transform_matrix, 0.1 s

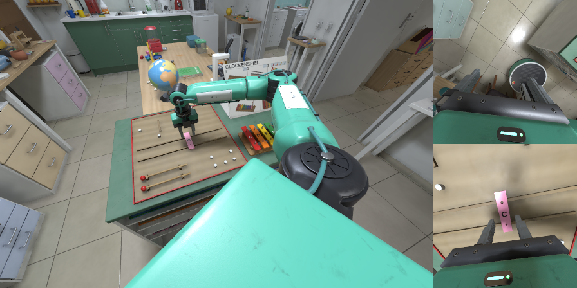R 571 -340 67, 0 0 -100, -42 -91 0, 46. L 442 447 318, 0 0 -100, 0 -100 0, 110. Base. Head -46 48. Camera 109 -56 579, 46 -48 -75, -72 -69 0
right matrix: 0.906 -0.423 -0.003 0.571 -0.423 -0.906 -0.003 -0.340 -0.001 0.004 -1.000 0.067; gripper: 0.046
left matrix: 1.000 0.001 -0.002 0.442 0.001 -1.000 -0.001 0.447 -0.002 0.001 -1.000 0.318; gripper: 0.110
base: 0.000 0.000 0.000
head: -0.808 0.840

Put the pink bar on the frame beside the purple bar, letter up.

right matrix: 0.907 -0.422 0.001 0.572 -0.422 -0.907 -0.002 -0.339 0.002 0.001 -1.000 0.060
left matrix: 1.000 0.001 -0.001 0.442 0.001 -1.000 0.000 0.446 -0.001 0.000 -1.000 0.318
